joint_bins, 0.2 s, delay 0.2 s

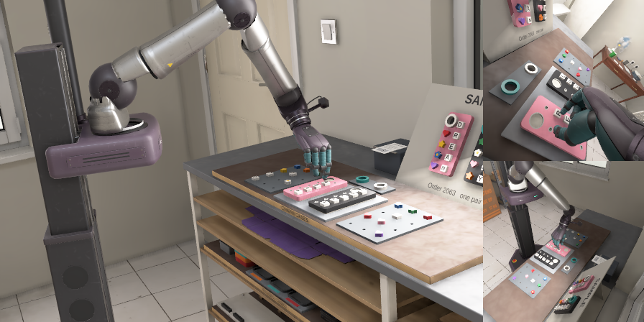R joints 8 64 36 91 96 -68 -38, 572 40 74, 0 0 -100, 33 -94 0, 13, tips 15 27 125, 15 66 126, 7 43 74, -10 41 66, -22 39 60. Torso joints 832. Base. Camera 145 -1604 639, 12 95 -29, 98 -16 -10

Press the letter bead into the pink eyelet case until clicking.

127 131 127 127 126 129 129 34 128 128 128 128 128 128 128 128 128 128 128 128 128 128 128 128 128 128 128
